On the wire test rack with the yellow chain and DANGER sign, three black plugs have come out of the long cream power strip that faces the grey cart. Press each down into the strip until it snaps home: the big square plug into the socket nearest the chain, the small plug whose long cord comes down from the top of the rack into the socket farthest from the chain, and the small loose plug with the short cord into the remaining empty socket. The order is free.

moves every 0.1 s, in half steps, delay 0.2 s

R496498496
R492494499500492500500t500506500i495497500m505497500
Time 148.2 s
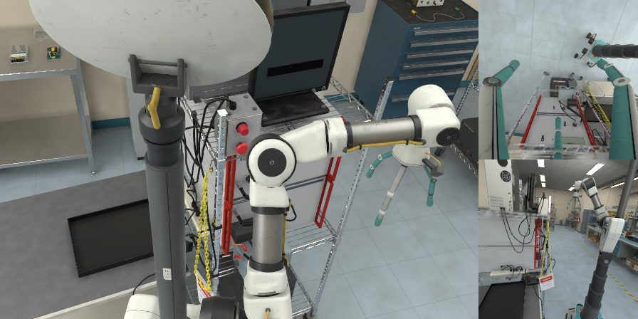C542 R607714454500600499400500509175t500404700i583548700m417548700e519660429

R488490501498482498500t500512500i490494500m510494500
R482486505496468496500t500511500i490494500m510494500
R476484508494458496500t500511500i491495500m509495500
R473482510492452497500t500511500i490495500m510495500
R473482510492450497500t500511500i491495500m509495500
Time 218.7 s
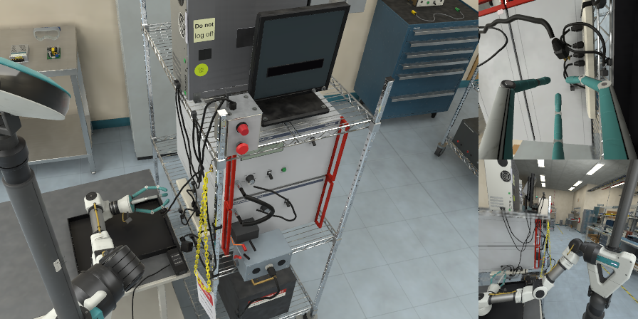C542 R440871597596484523498577563038t500475699i522513699m478512699e399855496

hold
hold
hold
hold
hold
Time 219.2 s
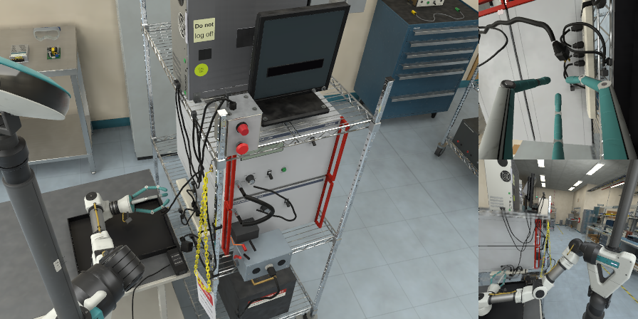C542 R440871597596484523498577563038t500475699i522513699m478512699e399855496

R473492484499500502500
R447488473499500504500
R423486460498500507500
R419486453498498507500
R429490444496488507500e480534431
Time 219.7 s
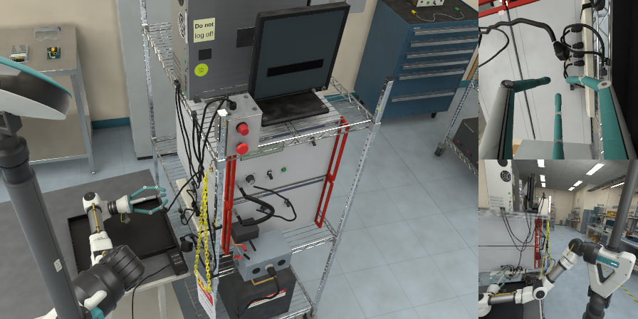C542 R437871596596485523497578563038t500475699i522513699m478512699e397855495

R448498435496476507500
R468504426498464507500
R485508419498458507500
R494510417497456505500
R501510419497454505500
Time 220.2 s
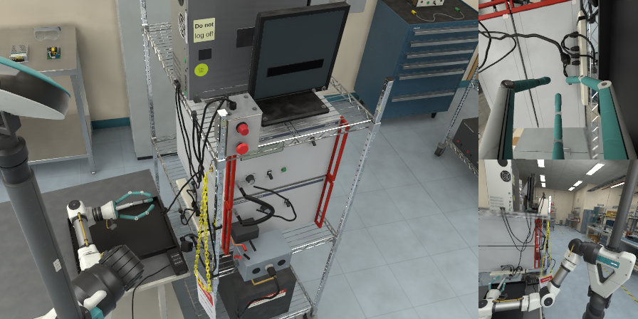C542 R424871587594491533487579560038t500475699i522513699m478513699e393863479

R509512425497454505500
R519510437499456502500
R540510465499468496500
R561512496501480489500
R572510520503490487500
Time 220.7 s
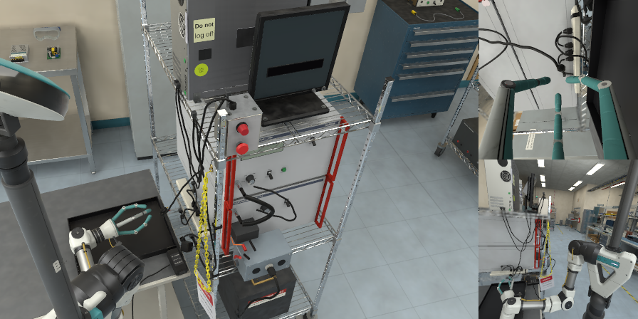C542 R423874574580496560466579551038t500475699i522513699m478513699e406875447

R570508531503496489500
R560504532
R548502526501500496500
R532498518501500498500
hold
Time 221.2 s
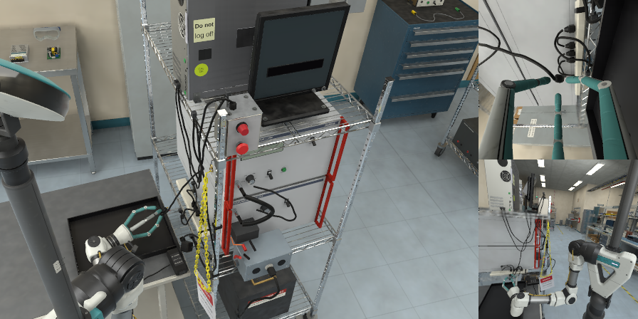C542 R435876577574490566467581549038t500475699i522513699m478513699e419878444

hold
hold
hold
R505496495t500502500i498499500m502499500
R506494492i497498499m504498499
R506496492t500507498i491495497m509495497
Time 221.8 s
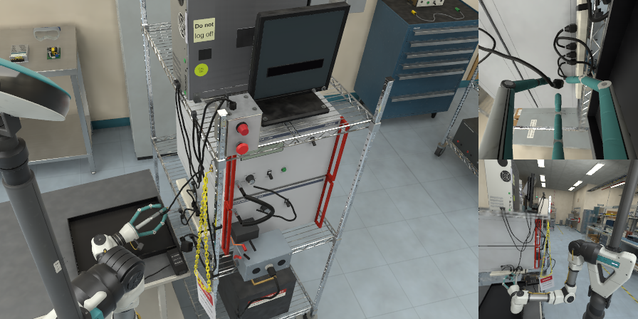C542 R439876580574489566468581549038t500475699i522513699m478512699e421878446

R504496493t500503500i497499500m503498500
Rt500507501i495497502m505497502
Rt500498501i502501501m498501501
Rt500504499i493496498m507496498
Rt500509496i487492494m512493495
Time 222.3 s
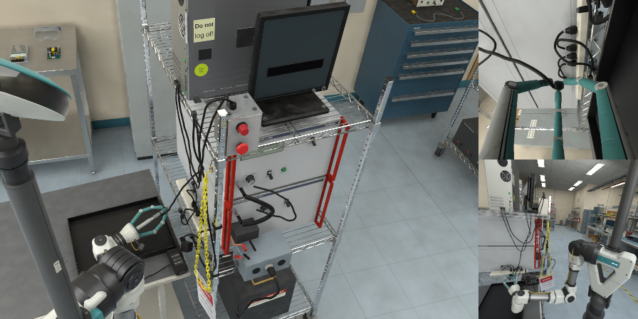C542 R440876579574489566468581549024t500481700i516510700m485508700e421878445

Rt500515496i483489494m517491494
Rt500514496m514492495
hold
Ri484490494
hold
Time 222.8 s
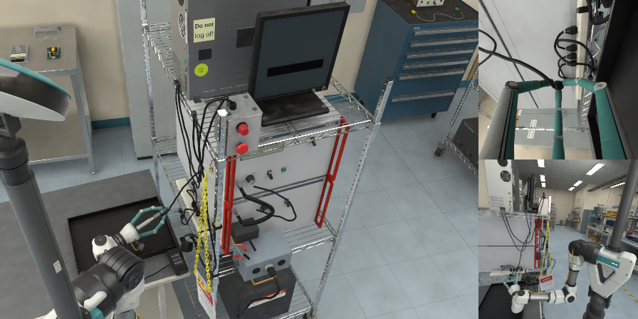C542 R440876579574489566468581549019t500483698i514509699m489507698e421878445

hold
R502496506494504508500t500520493i475484489m522486490
R503494512486510516500t500528489i466479483m531481484
R505492519479514524500i465478482m531481483
R506494523474516528500m531482483
R507494527471518530500i465478481
R510492528469518533500m531482484e439480568
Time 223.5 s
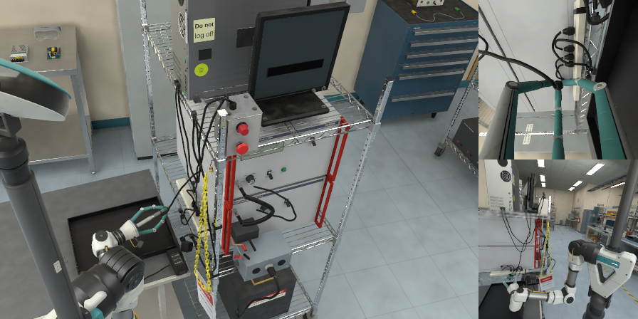C542 R440876580577497564465582546016t500484698i513509698m490506698e417877447

R508492529469518533500
R510492530469518533500
R510494530471518532500
R510494530469520533500
R510496530470520535500
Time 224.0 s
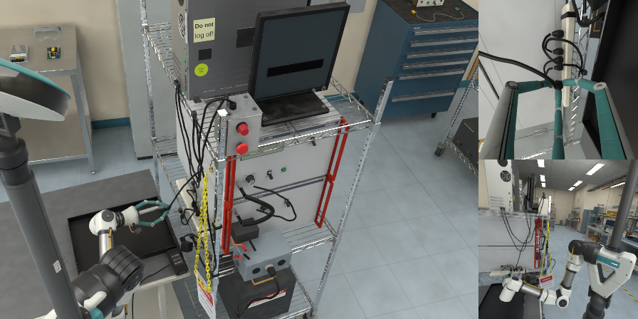C542 R442877585582525552453581535016t500484698i513509699m490506697e405874459

R513494532470520535500
R514494529470518535500
R515494531469518533500
R515496531469518533500
R515496531469518533500i465477481e493426614
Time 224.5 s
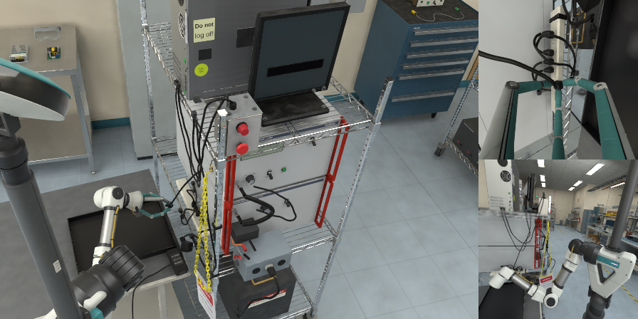C542 R444879590579552533439575527016t500484698i513509699m490506697e395865477

R516496531471518532500e503422613
R516496529472518534500e513418610
R516496529473518532500
R515498525475518529500
R512498522476514527500
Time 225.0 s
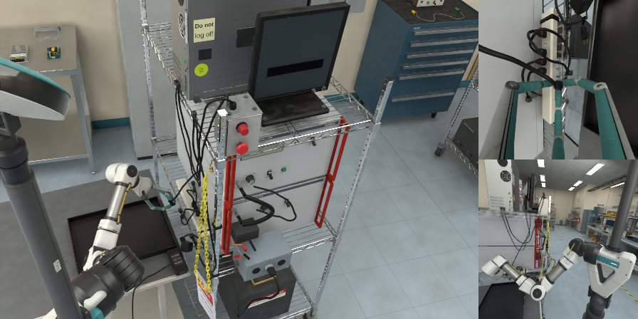C542 R446880595568573511427565521016t500484697i513509699m490506697e393851497

R511496518479512524500
R510496514484510519500
R507498513488508516500t500525490i465476480
R506498507
hold
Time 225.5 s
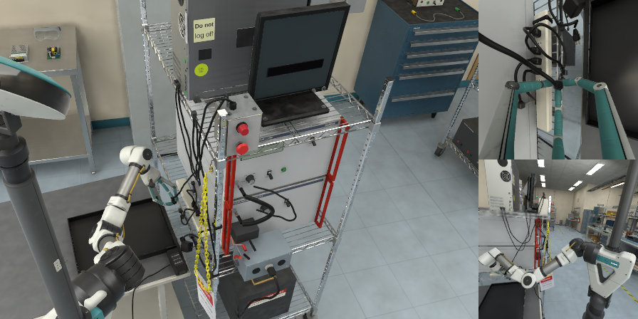C542 R448881599555583492419555519016t500484697i513509699m490506697e397837513

Rm532483484
hold
hold
R515500500501500502500t501523492i468477482m530484485
R528502505t501521493i471478484m527486487
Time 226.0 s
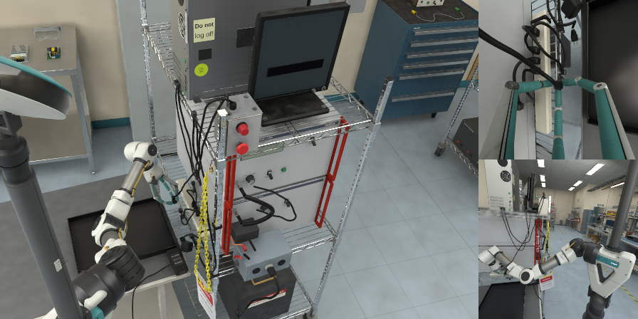C542 R448881600551585489417552519016t500485697i513509699m490506697e399833516

R539502508501500504500t501519494i473479485m525487488
R542502510503500503500t501517495i474481487m522488490
R544502509503498505500t501517495i475482487m521489491
R544504509503498505500t501516495m521490491
R544504509t501516495m520491491
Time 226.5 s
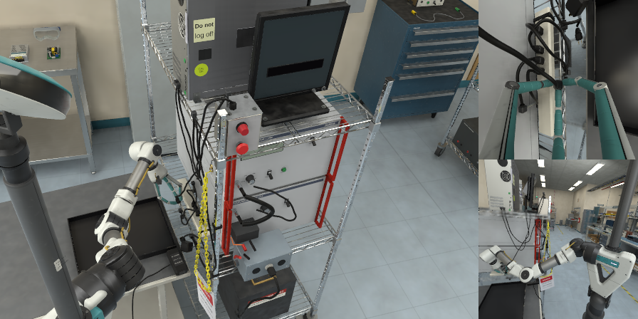C542 R453882601550586489416551520016t500484698i514508699m490506697e402832518

R541502508503498503500i476482488m520491492
R528502505t501516496
Rt500517494i477486490m520489491
hold
R508504498t500517495i477486490m519489491
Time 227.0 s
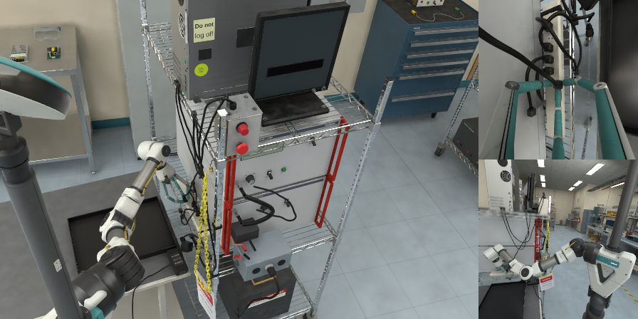C542 R460883604548587491415549520016t500484698i514508699m490506697e406832519

hold
hold
hold
R505498497
R505492497
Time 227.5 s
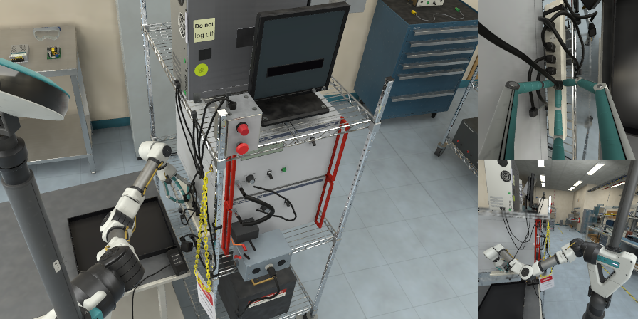C542 R461882604548587491415549520016t500485697i513510699m490506698e406832520

Re515494509
R503494497
hold
hold
hold
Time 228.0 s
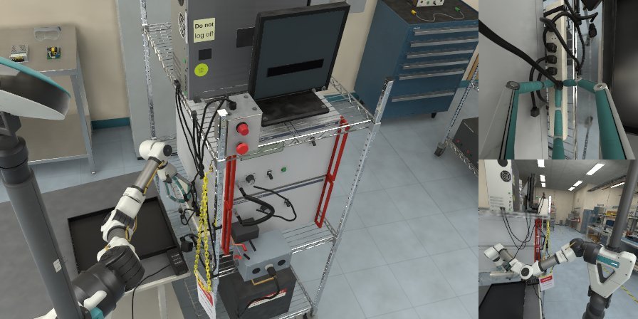C542 R461882604548587491415549520016t500486697i513510699m490506698e407832520

R473494482
R444492469
R432490460509492494500
R438490454515484486500
R452492453523478477500e451588408
R465492453526476474500e465594398
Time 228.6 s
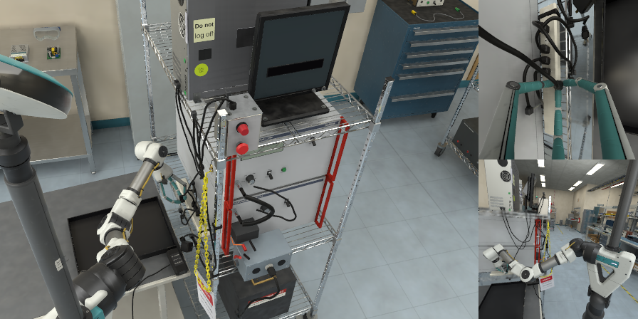C542 R455881601548587492415549519016t500486697i513510699m490506698e402834516

R472492456528474474500
R476494457528474474500
R476494457528472472500
R476494457528472472500
R478496456528472472500
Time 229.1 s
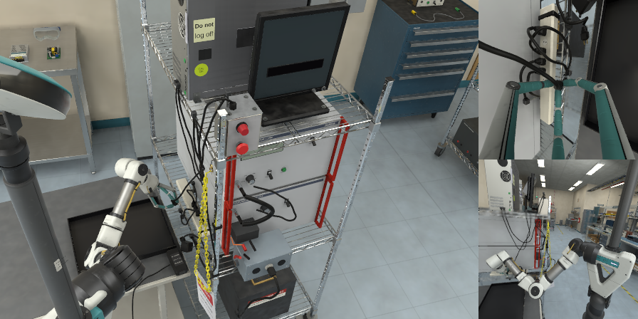C542 R449880595561578515421559516016t500486697i513510699m490506698e393852496

R479496458528472472500t500513496i481486492m516491493
R479496458528474472500t500510497i485489494m513493495
R480496458528474472500t500511497i483488493m514492495
R481496460528474474500t500510497i484489493m513492495e551550387
R481498460528474474500e558544391
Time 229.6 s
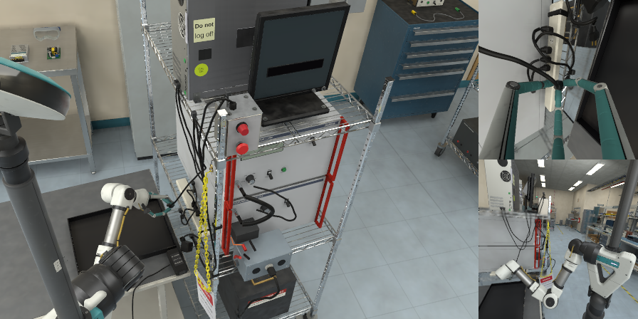C542 R445878589569560540430570514016t500485698i513510699m490506698e395866472

R482498461527474476500
R482500463525476477500
R485498467522478480500
R488498472518482481500
R492498477515486486500
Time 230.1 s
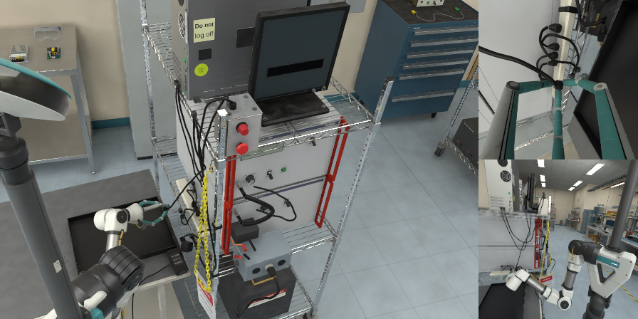C542 R441876583569539561441579516017t500485698i513510699m489506698e405875451

R493498483511488489500t500508498i488492495m510494496
R497498488508492492500t500503500i496497499m503498499
Rt500499500i501500500m499500500
Ri501501500m499501500
Rt500499500i501501500m499501500
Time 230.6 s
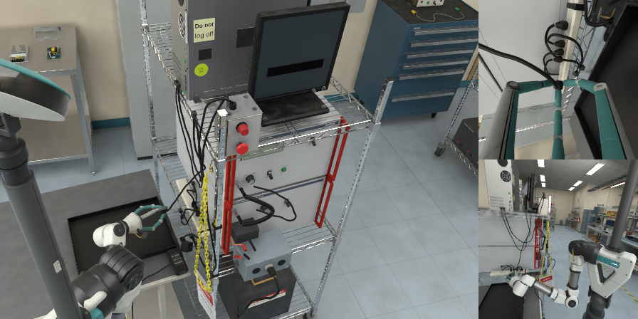C542 R439876580565526571447583518018t500484698i513511699m489506698e412877440

Rt500498500i502501500m498501500
Rt500494500i505502500m494504500
Rt500491501i507502500m491505501
Ri506501500m492505501
hold
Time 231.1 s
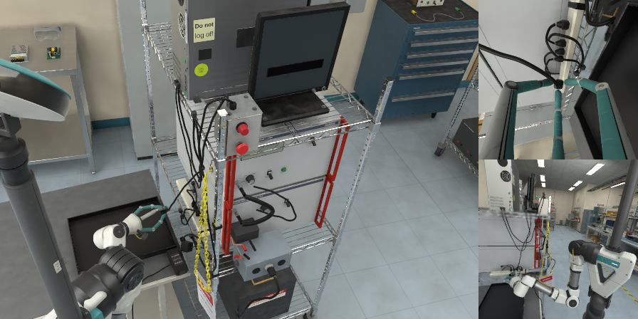C542 R439875580565524572448583519026t500480698i517513700m485508698e412877439

Rt500499500
Rt500499500m499501500
hold
hold
hold
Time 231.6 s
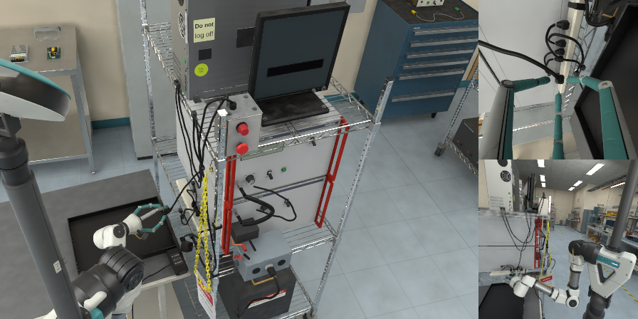C542 R439875580565524572448583519041t500473699i523514700m477513699e412877439

hold
hold
hold
hold
hold
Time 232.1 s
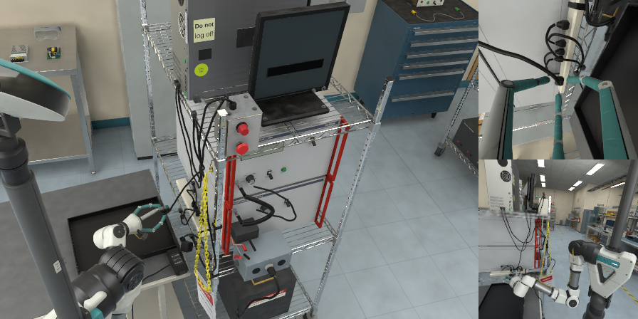C542 R439875580565524572448583519041t500473699i523514700m477514699e412877439

hold
hold
hold
hold
R503502497506506490500
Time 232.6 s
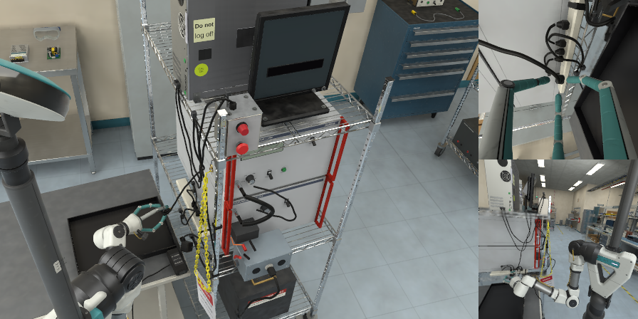C542 R439875580565524572448583519041t500473699i523514700m477514699e412877439

R505508497511512480500i499499500
R505514497516516473500t500504499i494496498m506496499
R505514497518516468500t500501500i499499500m501499500
R505512497517516471500t500504499i494497498m505497498
R505508497516514473500t500499501i503501501m498501501
R503506497513512478500
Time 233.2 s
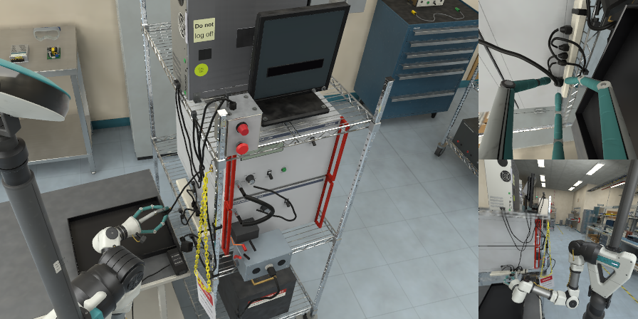C542 R441877579572512569459587527034t500475699i520511699m480512699e411877440

R503504497511510480500i504502501
hold
hold
hold
hold
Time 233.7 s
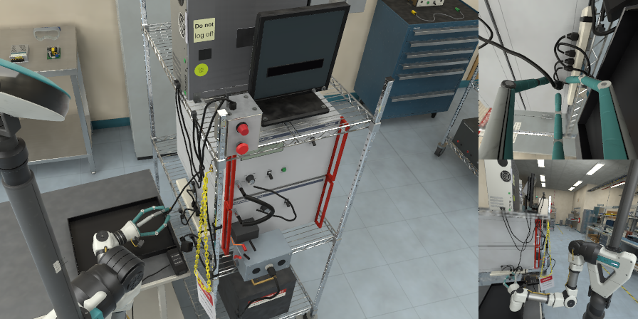C542 R442877579577495563476589537038t500474700i522513699m478512700e411877444

hold
Rt500503500i498499500m503498500
Rt500509500i493496500m508495500
Rt500512500i490494500m511494500
Rt500511500i490494500m505497500
Rt500501500i500500499
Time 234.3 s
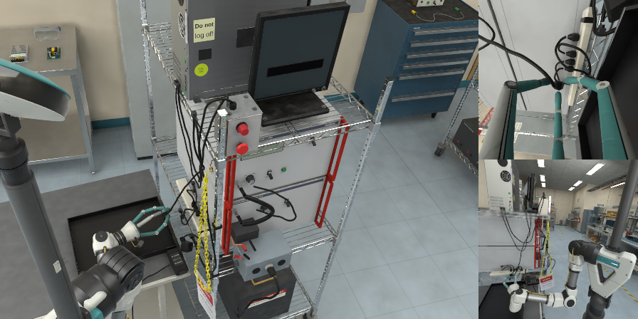C542 R442877579578493563477589538026t500481700i518510699m484509700e411877444

Rt500504498i494496497m507496497
Rt500505498i493495497m509495497
Rt500505498m507496497
hold
hold
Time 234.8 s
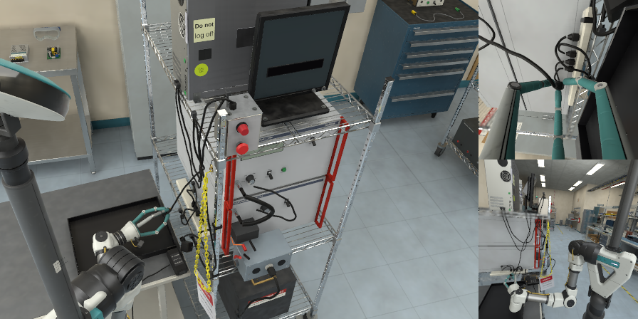C542 R442877579578494563477589538020t500484700i516509699m487508700e411877444

R502496501497502503500t500506498i492495497m507496497
R503496505492506508500
R507494513486510516500
R510492520481512524500
R513490526477516529500
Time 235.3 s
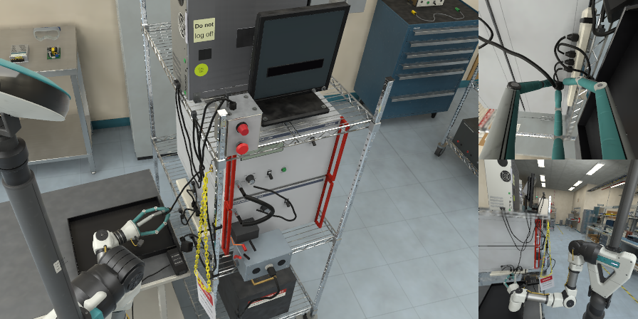C542 R442877580579497562475590536020t500484699i516509699m487508699e410877445

R516490529475518531500
R516490531471518532500
R517490533471518532500e452468585
R517490533472518534500
R519490532472518534500
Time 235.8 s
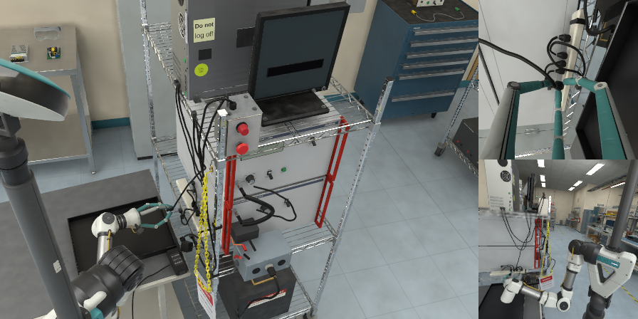C542 R445878584583521551462589526020t500485699i516509699m487508699e400873454

R519490532472518534500
R519490532472518534500i491494497m508496498
R519490532472518534500t500504499i493495498m506497499
R519492532472518534500i493494497m507496498
R521492532470518535500t500505499i492493497m508496497
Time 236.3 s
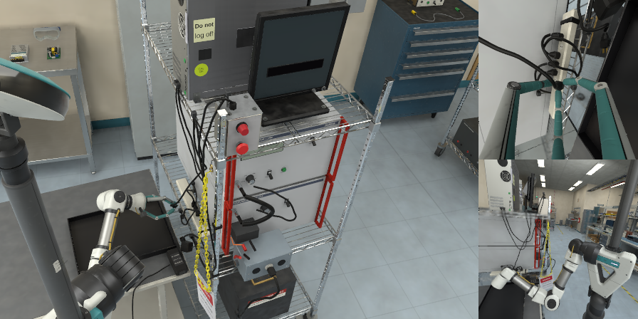C542 R449879590581548534445582515020t500485699i515510699m487508699e392865472

R523492533470518535500i493494497m507496497
R523492533472518534500i492493497
R521494534472518534500t500506498i491493496m508496497
R520494530473518532500t500507498m509496497
R520494528475516529500
